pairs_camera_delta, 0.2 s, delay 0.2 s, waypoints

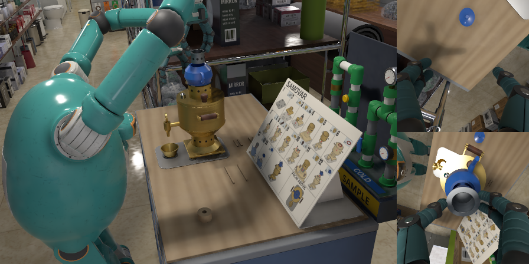R -5 -269 1243, 7 88 46, 78 -33 52, 51, tips 0 -35 145, 12 33 147, -12 34 147. L -95 -232 1569, 7 88 47, -69 38 -61, 104, tips 0 61 145, 12 -60 146, -12 -60 146. Base. Camera 727, -7 -88 -46

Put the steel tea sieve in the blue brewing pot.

R: position x=-1 y=+4 z=+2 rotation rx=+0.3 ry=-0.5 rz=-0.2 grip=-15 thumb thumb_x=+0 thumb_y=+11 thumb_z=-2 index index_x=+0 index_y=-9 index_z=-2 middle middle_x=+0 middle_y=-10 middle_z=-2 | L: position x=+0 y=+0 z=+1 grip=+1 thumb thumb_x=+0 thumb_y=+1 thumb_z=+0 index index_x=+0 index_y=+0 index_z=+1 middle middle_x=+0 middle_y=+0 middle_z=+1 | base forward=+0 left=+0 turn_left=+0.0
